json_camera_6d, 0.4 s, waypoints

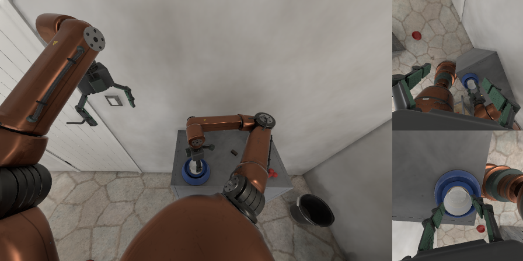R -1 196 776, 0 65 76, 33 72 -62, 76. L -323 -64 523, 0 65 76, 72 -53 45, 138. Camera 825, 0 -65 -76
{"right": {"position": [-0.001, 0.196, 0.776], "rotation": [0.945, -0.250, 0.210, 0.327, 0.716, -0.617], "gripper": 0.076}, "left": {"position": [-0.323, -0.064, 0.523], "rotation": [-0.695, -0.547, 0.466, 0.719, -0.529, 0.452], "gripper": 0.138}}

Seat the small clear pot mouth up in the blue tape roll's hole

{"right": {"position": [-0.001, 0.204, 0.784], "rotation": [0.945, -0.249, 0.211, 0.327, 0.718, -0.615], "gripper": 0.070}, "left": {"position": [-0.323, -0.064, 0.523], "rotation": [-0.695, -0.547, 0.466, 0.719, -0.529, 0.451], "gripper": 0.138}}
